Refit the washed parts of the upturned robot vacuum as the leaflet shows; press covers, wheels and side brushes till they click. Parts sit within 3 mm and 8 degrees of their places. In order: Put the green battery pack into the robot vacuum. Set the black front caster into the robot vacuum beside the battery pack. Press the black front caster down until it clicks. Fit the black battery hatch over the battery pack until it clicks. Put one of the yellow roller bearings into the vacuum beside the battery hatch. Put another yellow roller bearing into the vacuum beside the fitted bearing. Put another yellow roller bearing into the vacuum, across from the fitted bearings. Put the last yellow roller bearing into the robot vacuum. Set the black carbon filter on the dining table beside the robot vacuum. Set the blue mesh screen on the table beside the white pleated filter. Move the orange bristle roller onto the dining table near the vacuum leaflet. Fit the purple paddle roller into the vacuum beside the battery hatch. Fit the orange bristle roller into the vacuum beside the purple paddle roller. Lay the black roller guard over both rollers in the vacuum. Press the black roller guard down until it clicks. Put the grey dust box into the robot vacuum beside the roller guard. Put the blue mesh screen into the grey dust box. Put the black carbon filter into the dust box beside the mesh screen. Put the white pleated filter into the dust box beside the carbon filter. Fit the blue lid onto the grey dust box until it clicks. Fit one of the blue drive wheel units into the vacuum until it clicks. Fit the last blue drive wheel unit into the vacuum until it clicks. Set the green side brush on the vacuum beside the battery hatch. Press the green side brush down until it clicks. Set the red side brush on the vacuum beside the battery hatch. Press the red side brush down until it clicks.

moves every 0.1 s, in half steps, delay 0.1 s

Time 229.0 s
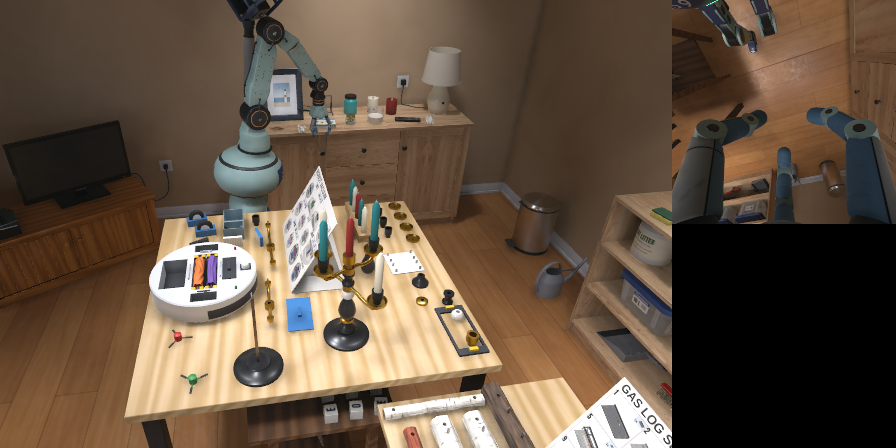C533 R490736836501600502561498579054t500469647i532519647m468519647e442609808

B570511479
B569511479
B567511480
B566511480
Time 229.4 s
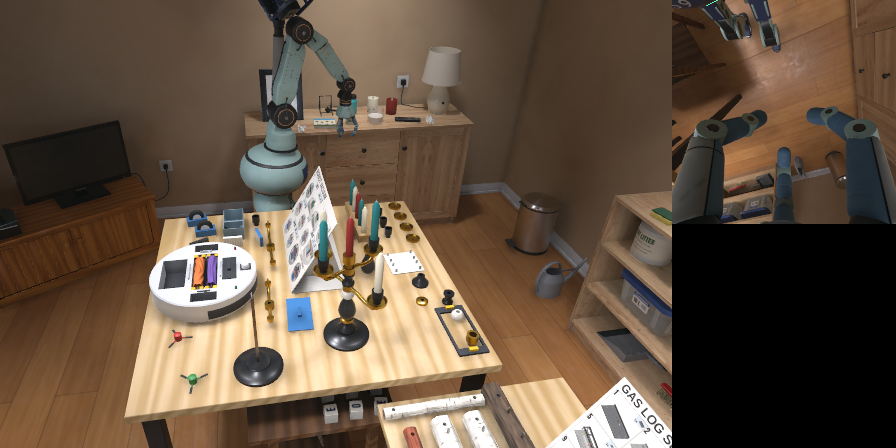C533 R522736837502600502566498575054t500469647i532519647m468519647e472609812

B564510481
B561509481
B558509482
B556509483
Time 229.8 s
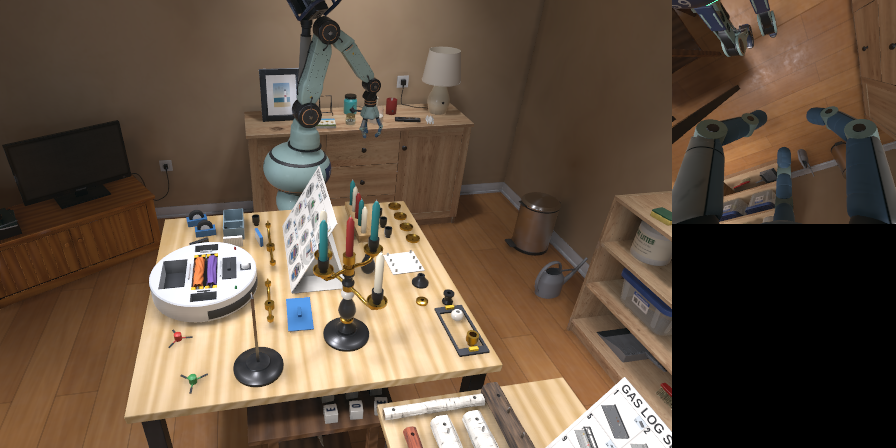C533 R552736835501600502570498571054t500469647i532519647m468519647e499609813

B553509484
B550508485
B547508486
B544507487
